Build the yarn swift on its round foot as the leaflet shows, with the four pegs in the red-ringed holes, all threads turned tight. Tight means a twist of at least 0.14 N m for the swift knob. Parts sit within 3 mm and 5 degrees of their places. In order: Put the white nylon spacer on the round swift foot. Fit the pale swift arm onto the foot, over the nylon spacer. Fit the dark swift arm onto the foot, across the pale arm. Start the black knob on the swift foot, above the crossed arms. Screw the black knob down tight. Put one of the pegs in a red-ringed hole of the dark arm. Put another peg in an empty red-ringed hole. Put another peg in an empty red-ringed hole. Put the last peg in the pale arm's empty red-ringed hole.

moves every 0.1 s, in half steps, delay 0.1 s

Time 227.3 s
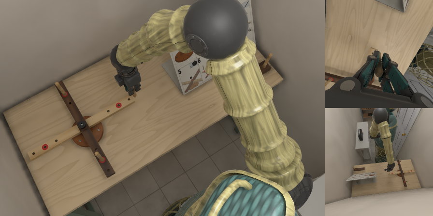C568 R463774381501600500557500418010e522619338

R425514477
R447526484
R474530493
R493526500
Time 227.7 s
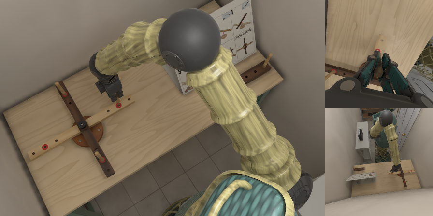C568 R448777376501600500557499418010e510624334

R501520502
R502518499
hold
R500504500
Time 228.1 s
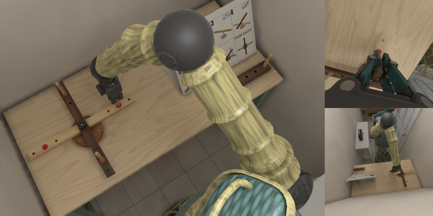C568 R448782376501600500557500418010e507627336

hold
hold
hold
R498504501
R497508502
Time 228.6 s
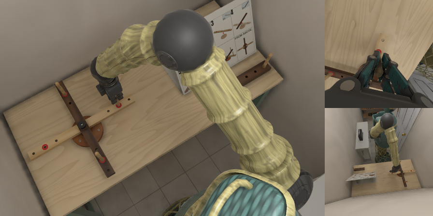C568 R448782376501600500557500418010e507627336

R498512501
R500512500
R502512499
R500510500
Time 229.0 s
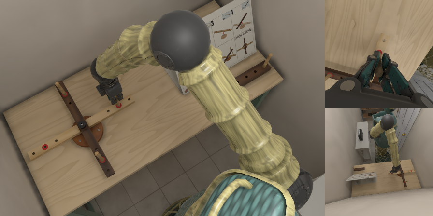C568 R448785377501600500557500418010e506629337

R500506500
hold
hold
hold
R499504498
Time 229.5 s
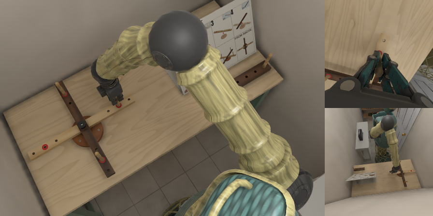C568 R448786377501600500557500418010e505630337

R499508498
R500510500
R500508500
hold
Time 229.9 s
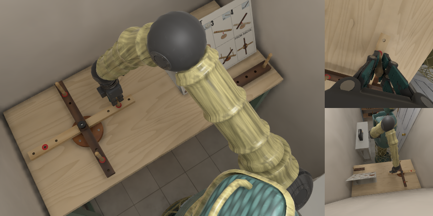C568 R448788377501600500557500418010e504631338

hold
hold
R500500500500500500523
hold
hold
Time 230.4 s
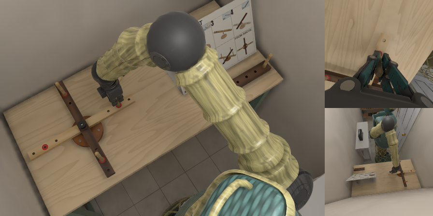C568 R448788377501600500557500418013e504631338

hold
hold
hold
hold
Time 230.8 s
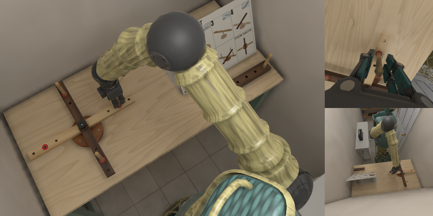C568 R448788377501600500557500418033e504631338

R500476500
R502448499
R509422499e549456483
R518410498e561448480
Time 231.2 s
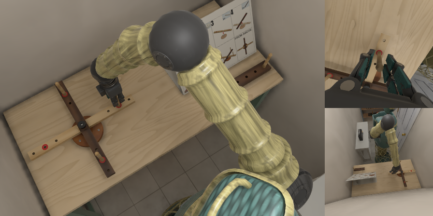C568 R448783377501600500557500418033e507628336

R543414501e569444477
R568430502500500500503e574446478
R589458502
R602484503
